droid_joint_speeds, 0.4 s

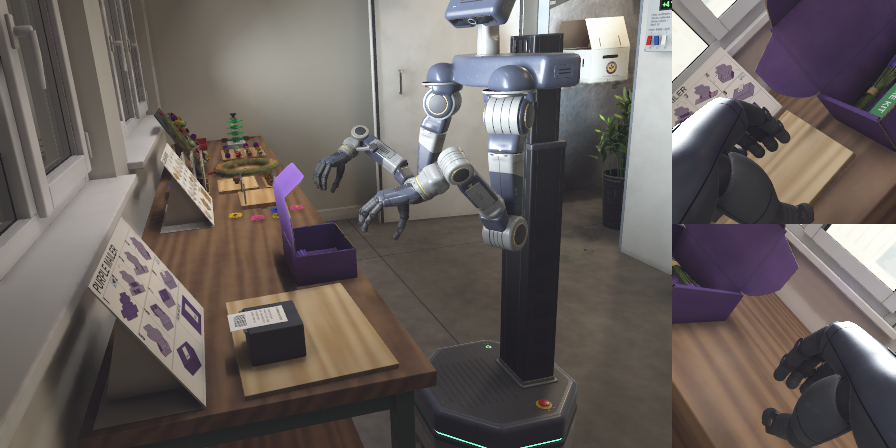R joints 39 19 14 100 58 -101 -63, 443 -353 879, 35 22 -91, 77 48 41, 28, tips 15 26 124, 21 68 125, 4 68 125, -13 68 122, -27 71 110. L joints 40 7 -10 125 41 -88 -34, 436 248 909, 32 -12 -94, -88 32 -34, 62, tips 15 -8 125, 21 -86 126, 4 -85 126, -12 -85 121, -27 -87 110. Torso joints 529. Base. Camera 797 1503 1346, -19 -93 -30, -97 22 -7

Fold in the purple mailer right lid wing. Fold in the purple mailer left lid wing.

[-0.08, 0.10, -0.02, -0.06, -0.03, 0.04, 0.34, 0.69, 0.000, -0.003, 0.000, 0.000, 0.003, 0.000, 0.000, 0.002, 0.000, 0.000, 0.003, 0.000, 0.000, 0.003, 0.000, -0.03, 0.19, 0.02, -0.16, 0.07, -0.02, 0.28, 0.47, 0.001, -0.021, 0.000, 0.000, 0.018, 0.000, 0.000, 0.023, 0.000, -0.003, 0.023, 0.000, 0.000, 0.019, 0.000, 0.000, 0.000, -0.001, 0.000]
